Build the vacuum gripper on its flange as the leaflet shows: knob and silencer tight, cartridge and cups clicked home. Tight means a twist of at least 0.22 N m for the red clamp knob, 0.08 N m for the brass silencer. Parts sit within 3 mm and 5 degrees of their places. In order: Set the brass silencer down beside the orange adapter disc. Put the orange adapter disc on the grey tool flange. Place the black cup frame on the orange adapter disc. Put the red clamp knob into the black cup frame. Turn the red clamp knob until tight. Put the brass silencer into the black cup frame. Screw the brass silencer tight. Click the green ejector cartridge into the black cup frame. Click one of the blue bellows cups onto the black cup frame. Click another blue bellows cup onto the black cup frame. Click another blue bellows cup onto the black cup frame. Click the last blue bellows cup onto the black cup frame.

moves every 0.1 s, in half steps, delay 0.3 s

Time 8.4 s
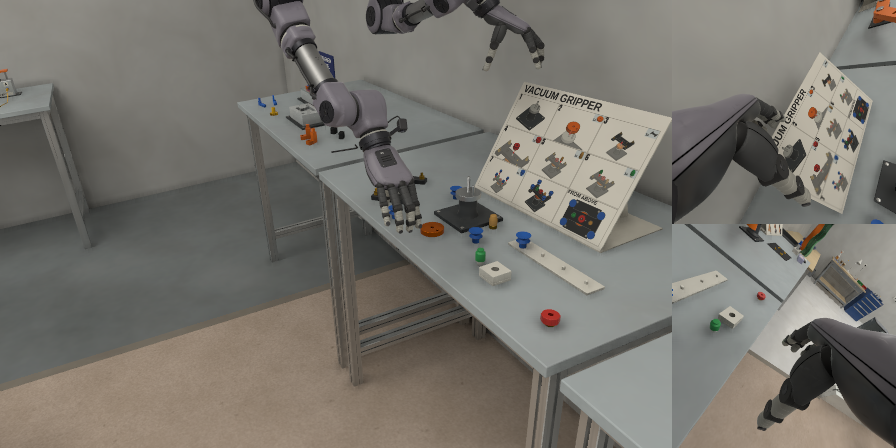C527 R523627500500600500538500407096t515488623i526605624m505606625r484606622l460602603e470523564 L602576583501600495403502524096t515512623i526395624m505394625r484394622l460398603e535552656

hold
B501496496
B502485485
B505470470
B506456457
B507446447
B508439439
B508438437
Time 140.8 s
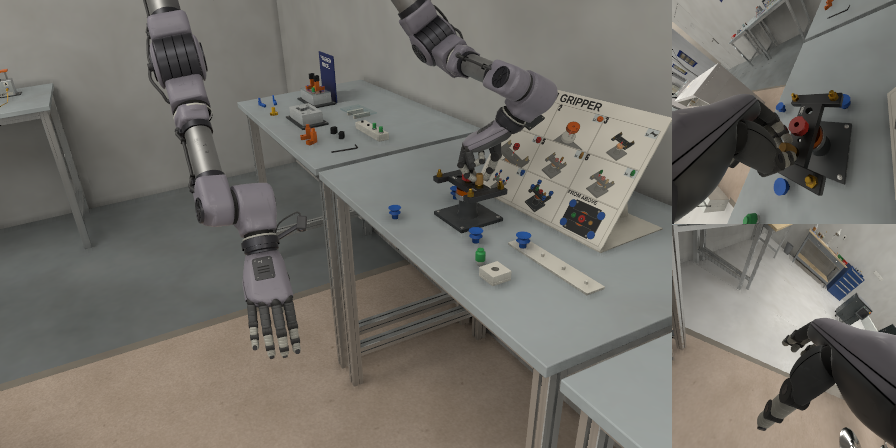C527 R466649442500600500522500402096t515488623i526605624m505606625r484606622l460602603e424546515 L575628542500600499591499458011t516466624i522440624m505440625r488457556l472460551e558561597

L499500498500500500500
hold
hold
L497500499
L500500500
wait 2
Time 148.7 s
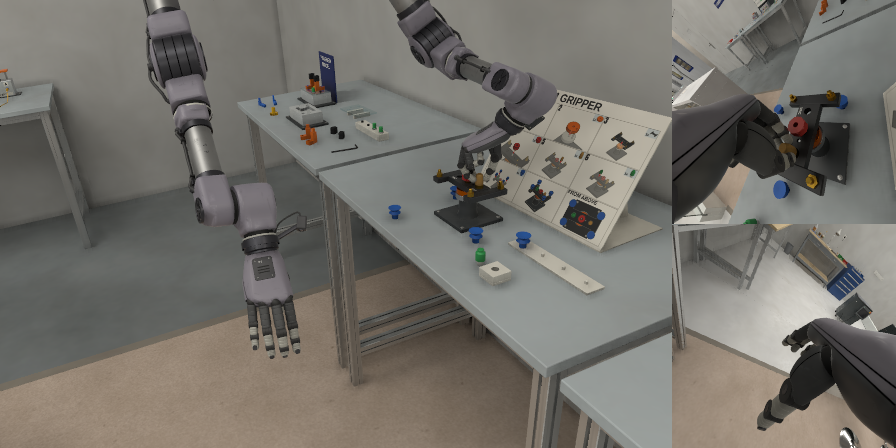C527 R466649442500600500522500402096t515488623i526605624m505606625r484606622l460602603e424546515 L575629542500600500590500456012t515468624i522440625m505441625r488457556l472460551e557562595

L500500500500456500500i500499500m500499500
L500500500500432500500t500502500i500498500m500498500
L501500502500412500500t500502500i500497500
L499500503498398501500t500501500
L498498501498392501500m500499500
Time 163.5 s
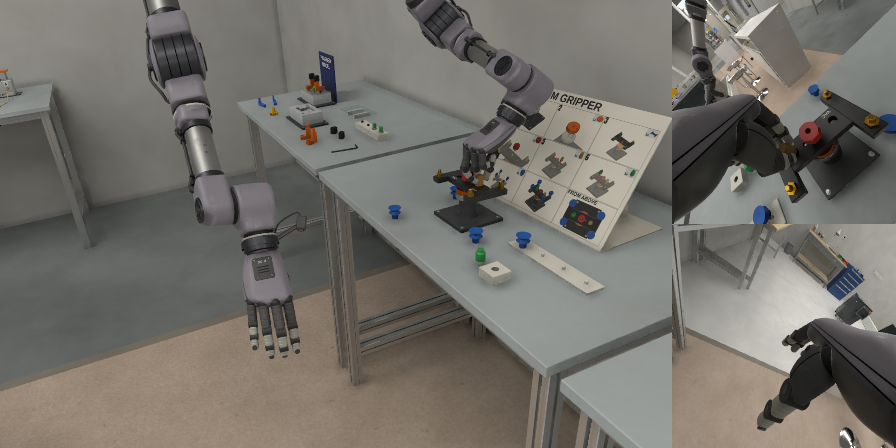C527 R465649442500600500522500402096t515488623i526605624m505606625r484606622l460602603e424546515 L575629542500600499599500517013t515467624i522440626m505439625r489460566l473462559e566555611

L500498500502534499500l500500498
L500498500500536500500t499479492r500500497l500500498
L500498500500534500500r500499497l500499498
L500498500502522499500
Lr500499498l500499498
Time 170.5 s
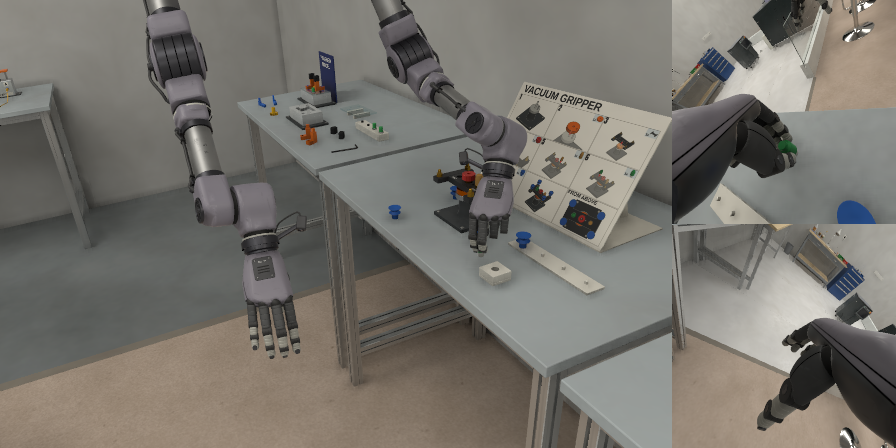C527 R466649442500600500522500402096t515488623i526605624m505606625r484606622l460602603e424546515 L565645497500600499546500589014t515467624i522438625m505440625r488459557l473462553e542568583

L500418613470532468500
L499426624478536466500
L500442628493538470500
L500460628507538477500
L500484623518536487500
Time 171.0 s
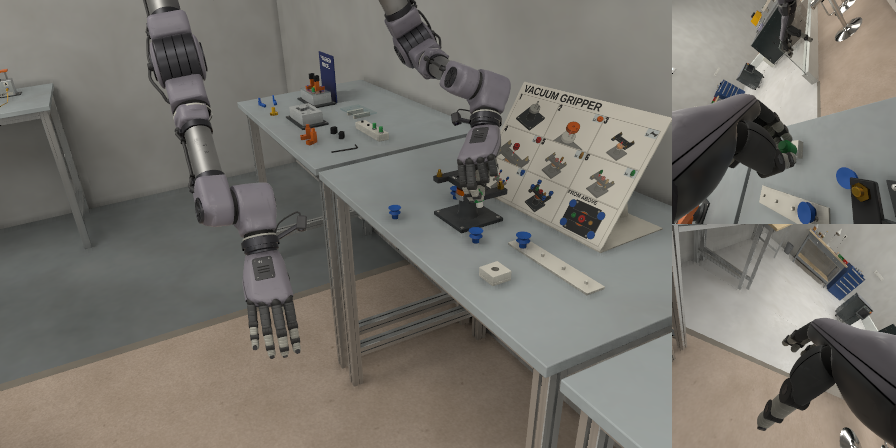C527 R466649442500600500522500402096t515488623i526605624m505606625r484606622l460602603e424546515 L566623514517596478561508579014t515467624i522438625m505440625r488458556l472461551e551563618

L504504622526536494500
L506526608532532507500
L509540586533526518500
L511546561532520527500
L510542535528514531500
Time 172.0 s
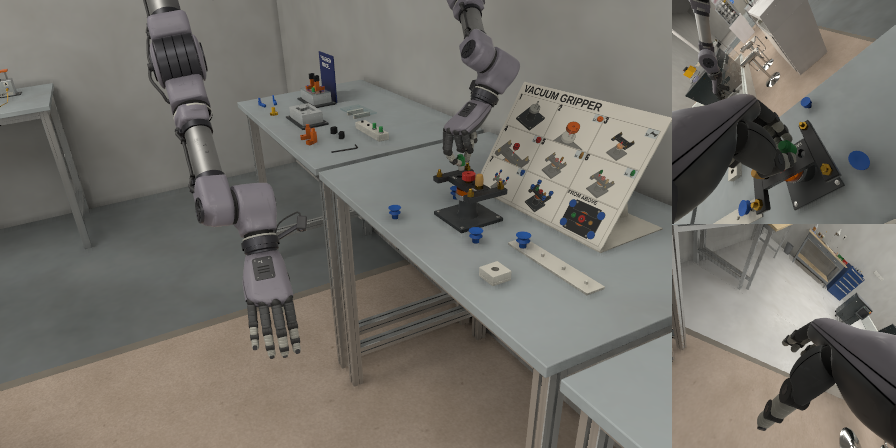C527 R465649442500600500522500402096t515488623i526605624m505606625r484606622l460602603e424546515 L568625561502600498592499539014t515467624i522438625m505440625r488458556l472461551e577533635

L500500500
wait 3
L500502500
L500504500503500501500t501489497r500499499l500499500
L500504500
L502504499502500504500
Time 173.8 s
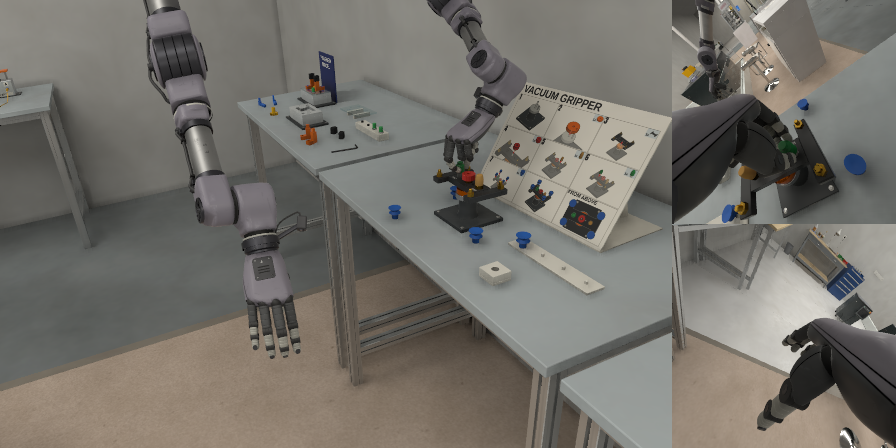C527 R466649442500600500522500402096t515488623i526605624m505606625r484606622l460602603e424546515 L568629561498600502592501538014t515468624i522438625m505440625r488457556l472460551e573540633

L500508500
L501508502
hold
hold
hold
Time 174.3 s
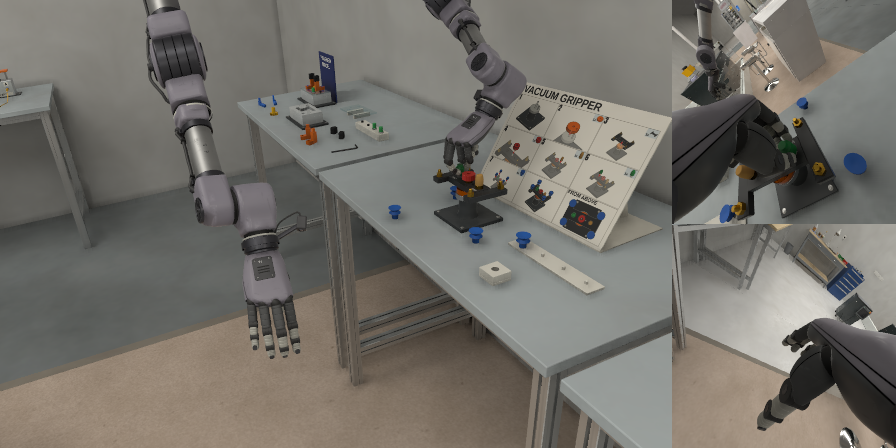C527 R466649442500600500522500402096t515488623i526605624m505606625r484606622l460602603e424546515 L568631561498600502592501538014t515467624i522438625m505440625r488457556l472460551e572541632

L501508502t502480493i499512496m500509496r500500501l500500501
L501512502t503469486i499518493m500514493
L499514503t504468485m500514493
L499514503i498519493m500515493l500500499
L500516504
L500516504r500500499
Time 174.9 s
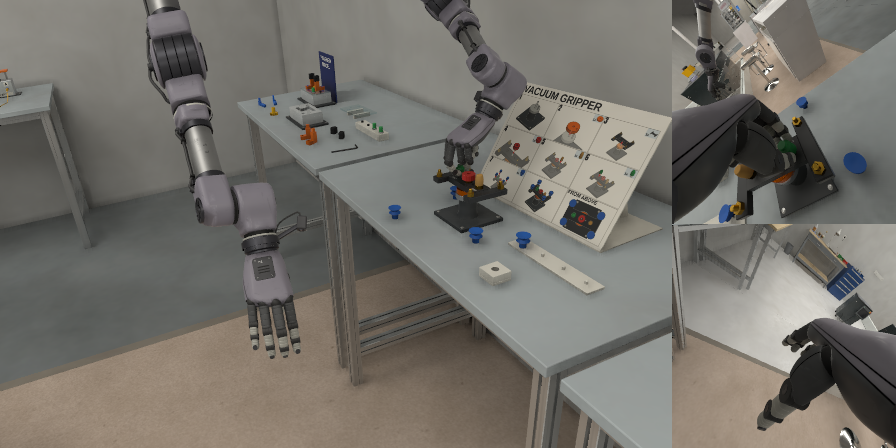C527 R466649442500600500522500402096t515488623i526605624m505606625r484606622l460602603e424546515 L568631561498600502592501538012t514467624i522438625m505440624r488457556l472460552e572542632

hold
hold
L501506502
L500502500
hold
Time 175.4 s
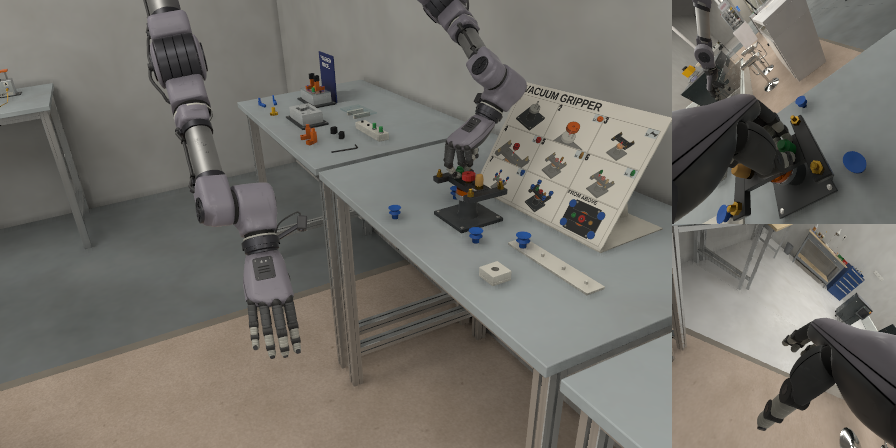C527 R466649442500600500522500402096t515488623i526605624m505606625r484606622l460602603e424546515 L568632561498600502592501538012t514466623i522438625m505440624r488457556l472460551e571543632

hold
L500500500
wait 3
L500502500500502500500t504474489i499517494m500513494
L500502500500504500500t502489497i499507498m500506498
Lt500501500i500499500m500499500
hold
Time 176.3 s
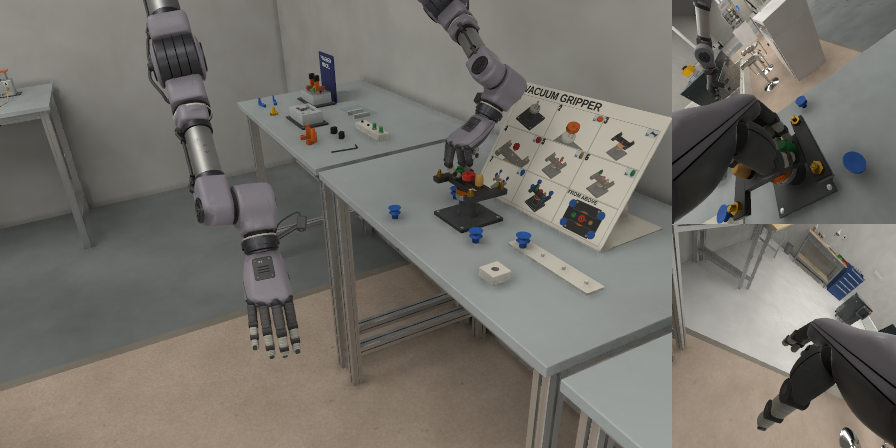C527 R466649442500600500522500402096t515488623i526605624m505606625r484606622l460602603e424546515 L568632561498600502592501538012t514466623i522438626m505440625r488457555l472460551e571543632

Li500499500m500499500
Lt500500499m500499500
Lt500502500i500498500m500498500
Lt500504500i500496500m500496500
L500494500m500496500
L500482500i500499500m500498500r500501503l500501502
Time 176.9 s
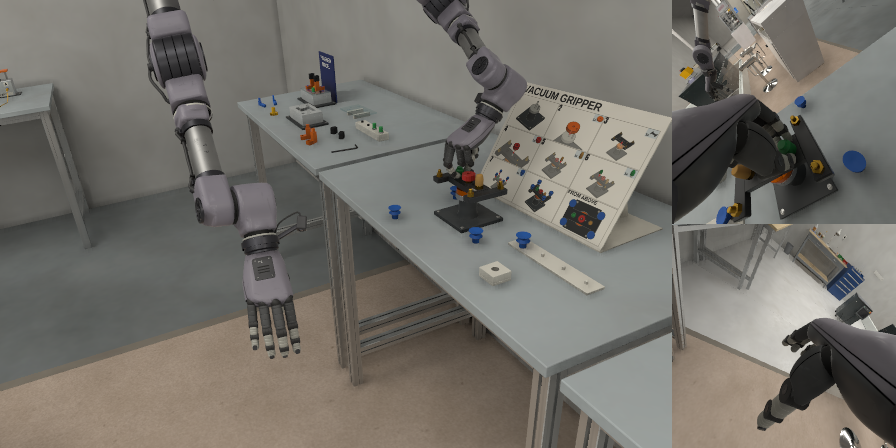C527 R466649442500600500522500402096t515488623i526605624m505606625r484606622l460602603e424546515 L568632561498600502593501537017t514469623i522436626m505438625r488457555l472460551e571543632

L503464501r500503506l500501504
L504450498r500503507l500501504
L509448487500492500500t501501501r500501506l500501505
L520454473500482500500r500500504l500501504
L540472453497468499500r500500503l500501504
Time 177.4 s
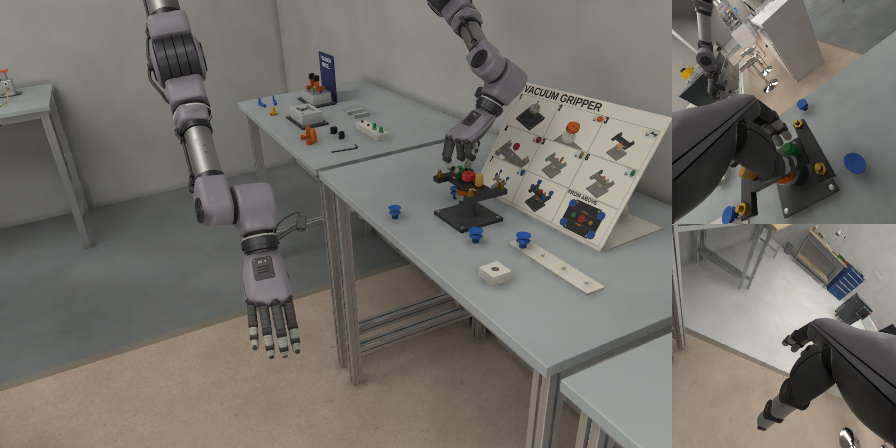C527 R466649442500600500522500402096t515488623i526605624m505606625r484606622l460602603e424546515 L568626561499600502593501537024t514472624i522433626m505434625r489460561l473461554e576536633

L555488434497458499500
L563502426497452499500
L559512428499452498500
L548526442499462498500
L532538461499474498500
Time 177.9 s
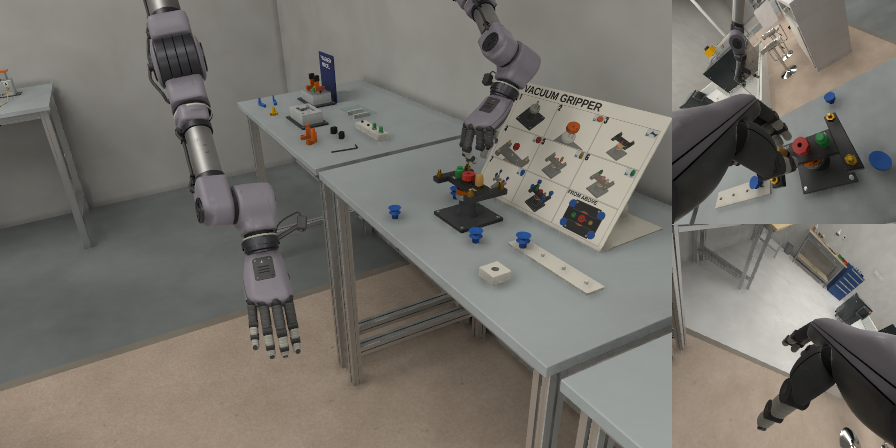C527 R466649442500600500522500402096t515488623i526605624m505606625r484606622l460602603e424546515 L577619550499600501581500558025t515473625i522433626m505434625r489460566l473462559e582530630

L517546479499486498500
L506546493
L499538498
L498524501499500498500
hold
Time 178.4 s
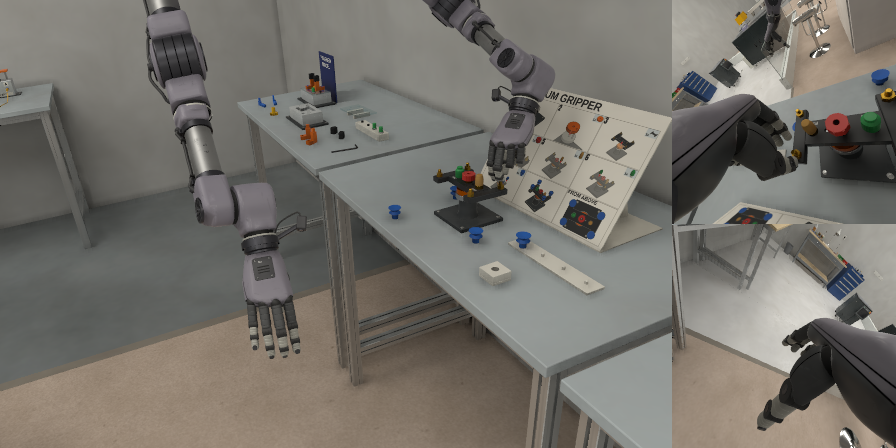C527 R466649442500600500522500402096t515488623i526605624m505606625r484606622l460602603e424546515 L586629539499600500564500577025t515473625i522433626m505434625r489460566l473462559e573546621

hold
hold
Lt500498500i500503500
Lt500494500i499507500m500504501
hold
Lt500495500i499507499m500505500
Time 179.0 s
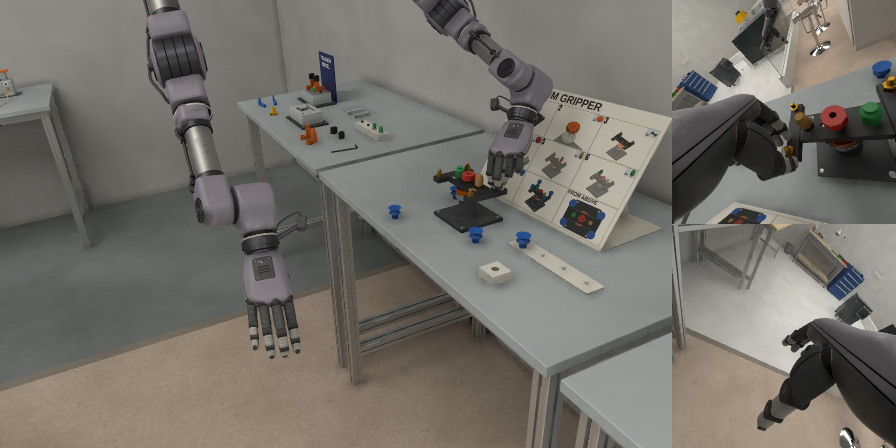C527 R466649442500600500522500402096t515488623i526605624m505606625r484606622l460602603e424546515 L586632539500600500564500577025t515473625i522433626m505434625r489460566l473462559e571548620

Lt500495500i499507500m500506500
Lt500495500i499506500m500506500
Lt500500499i500500499m500505500
Lm500506500
Lm500506499
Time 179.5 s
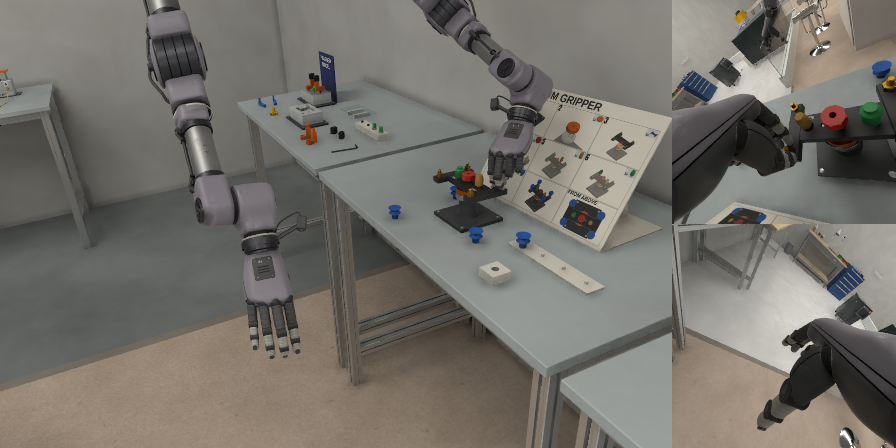C527 R466649442500600500522500402096t515488623i526605624m505606625r484606622l460602603e424546515 L586632539500600500564500577010t515467625i521442626m505441626r489460566l473462559e571548620

Lt500492498i500505499m500502498
Lt501490498i499506499m500502498r500500498l500500498
L501502502r500500497
L502502504t501494499m500503499l500500497
L503502505t501493498i500504499m500504498r500500497
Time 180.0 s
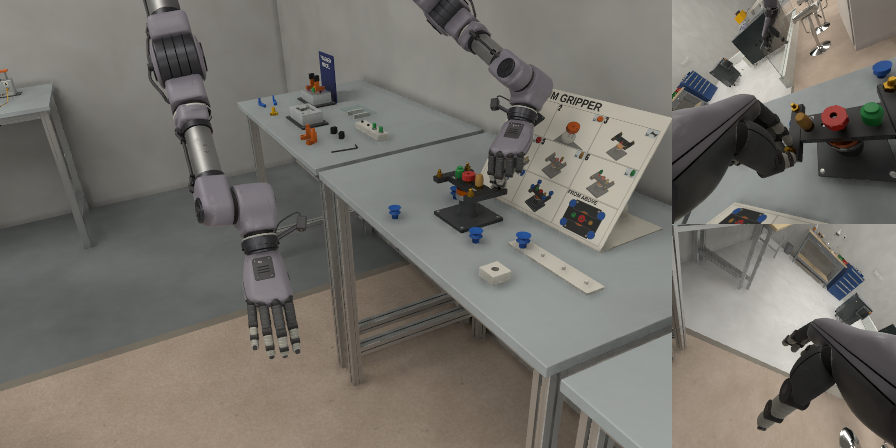C527 R466649442500600500522500402096t515488623i526605624m505606625r484606622l460602603e424546515 L586632539500600500564500577006t515466624i521443625m505447625r489460566l473462559e571548620

L505504506t501492498i500505499l500500498
L506504508t501492497i499506498m500506497r500499498l500499498
Lt501491497i499507498r500499498
Lt501489496
L503504507t501489496i499508497
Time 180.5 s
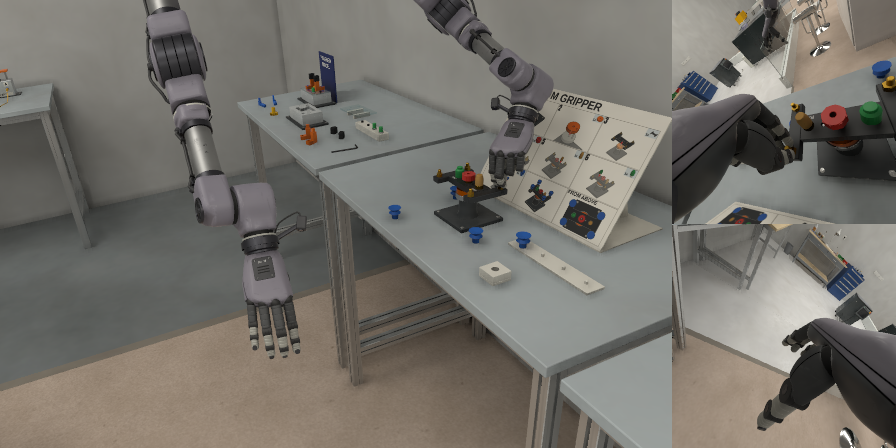C527 R465649442500600500522500402096t515488623i526605624m505606625r484606622l460602603e424546515 L587631539500600500564501577002t515462624i521445625m505446625r489460561l473462556e572547621

Lt501488496i499509497m500507497l500500499
L504506509t501487496i499510496m500508496r500499499
Lt502487495i499511496
Lt502486495m500509495l500499499
L504506509t502485494m500510495r500500499
Lt502484493i499513495m500510494
hold
L504506509t503482492i499514494m500512493r500499499l500500499
L505506511
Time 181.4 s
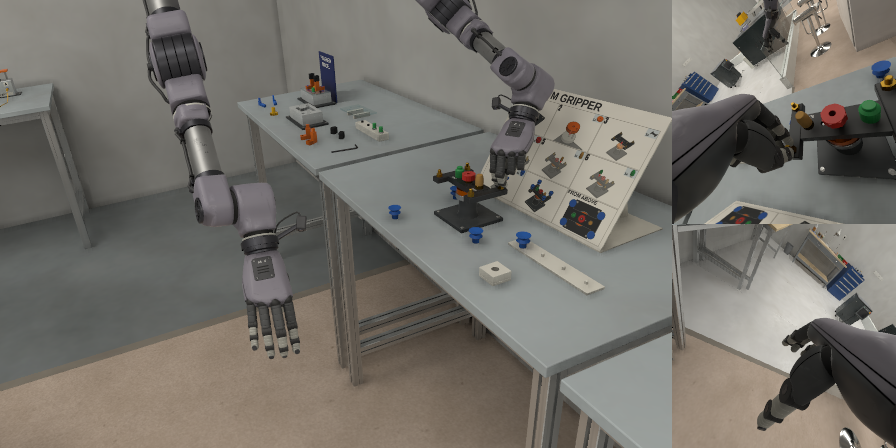C527 R465649442500600500522500402096t515488623i526605624m505606625r484606622l460602603e424546515 L587631539499600499564501577000t515459623i521444626m505446625r488458558l472460553e572547621

Lt504481492i499515494m500513493r500499498
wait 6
L505506511
hold
Lt503482492i499516494l500499499
hold
L505506511
hold
hold
hold
L505506511
hold
hold
hold
hold
L506506513
hold
L505506511
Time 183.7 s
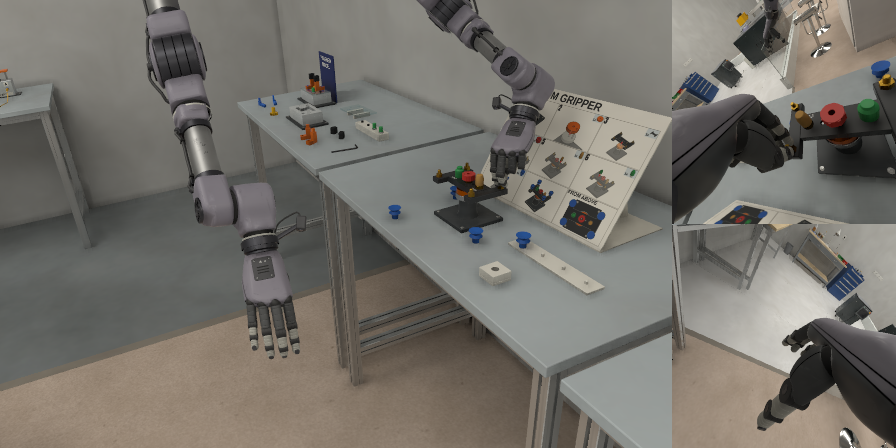C527 R465649442500600500522500402096t515488623i526605624m505606625r484606622l460602603e424546515 L587631540499600499564501577000t515458623i521443626m505445626r488457556l472460551e572547621

Lt503483493i499517493m500514492
hold
hold
hold
L502500504500500500500
hold
hold
hold
L501500502500500500500
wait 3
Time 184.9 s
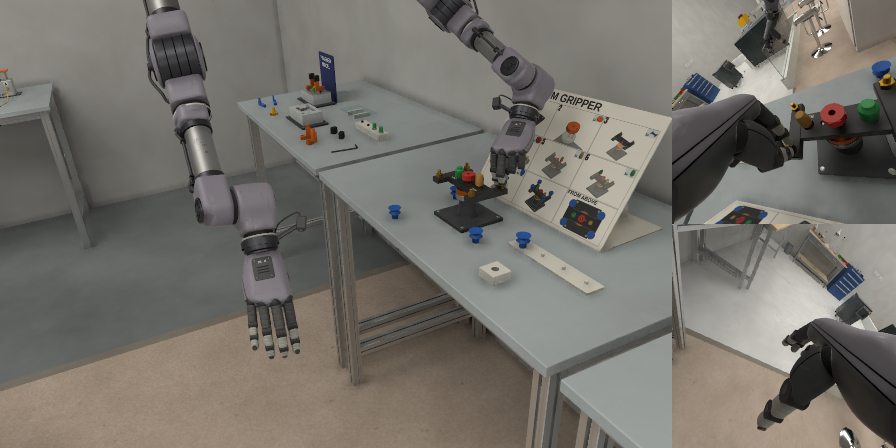C527 R466649442500600500522500402096t515488623i526605624m505606625r484606622l460602603e424546515 L587631540499600498564502577000t515459623i521444626m505446625r488457556l472460551e572547621

L501500502500500500500
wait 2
Lt504481492i498518493m500504498
L502500499
L503502501t502488496i499511496m500502499
L505504506504502498500t500498499i500502499m500501499
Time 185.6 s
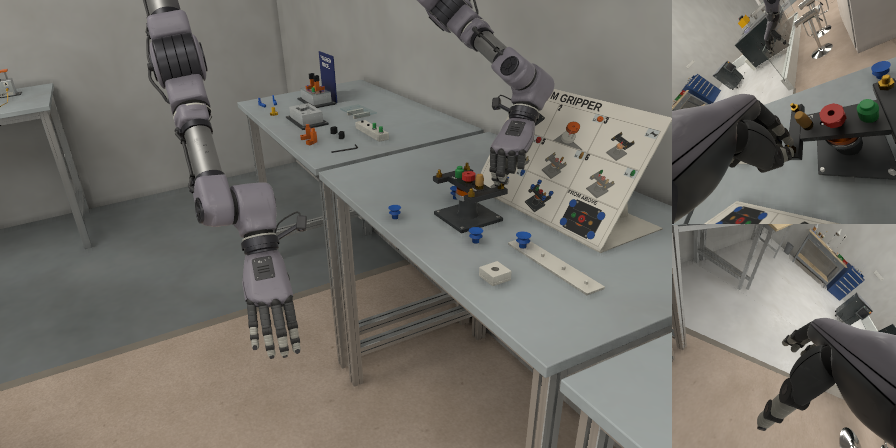C527 R465649442500600500522500402096t515488623i526605624m505606625r484606622l460602603e424546515 L587631540499600497564503577000t515459623i521444626m505454621r488457556l472459551e572546621

L507506510505504497500t500501500i500499500m500500499
Lm500500499
Lt500502500i500500499m500499499
Lm500499500
Lt500504500i500498499m500496500
L503506505t499508501i500495499m500488503r500502504l500502503
